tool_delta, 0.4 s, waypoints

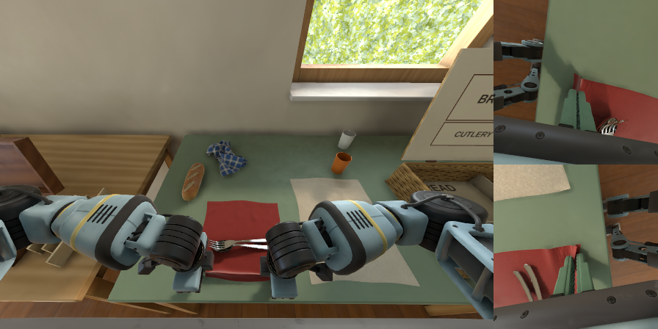R 76 517 101, 0 100 0, -1 0 -100, 6. L -122 512 110, 0 100 -1, 0 1 100, 2. Base. Head 0 45. Camera 530, 0 70 71, 100 0 0

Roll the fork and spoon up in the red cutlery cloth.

R500497500500499499495 L500500501500500500498 B499500500 E500501
